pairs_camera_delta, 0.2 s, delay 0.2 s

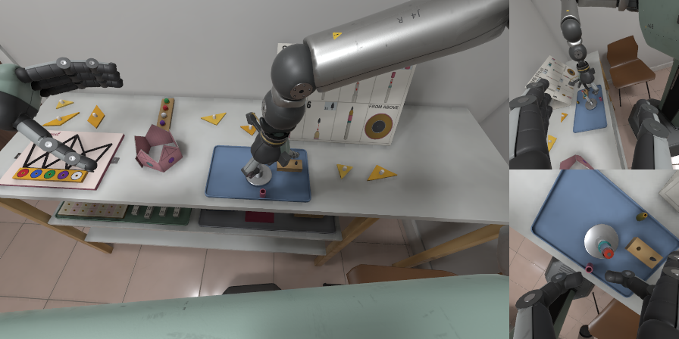R 22 -4 603, -12 45 88, 79 -49 36, 29, tips 0 -24 129, 23 102 129, 0 22 131, -23 101 130. L -246 -82 349, 93 18 31, -13 98 -18, 126, tips 0 76 145, 23 -74 147, 0 -74 147, -23 -74 147. Camera 605, 0 -56 -83

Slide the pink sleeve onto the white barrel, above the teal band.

R: position x=+5 y=+44 z=+20 rotation rx=+6.1 ry=-10.3 rz=-9.2 grip=-1 thumb thumb_x=+0 thumb_y=+0 thumb_z=+0 index index_x=+0 index_y=-1 index_z=+0 middle middle_x=+0 middle_y=+0 middle_z=+0 ring ring_x=+0 ring_y=+1 ring_z=-1 | L: position x=+0 y=+0 z=+0 rotation rx=+0.0 ry=-0.1 rz=+0.0
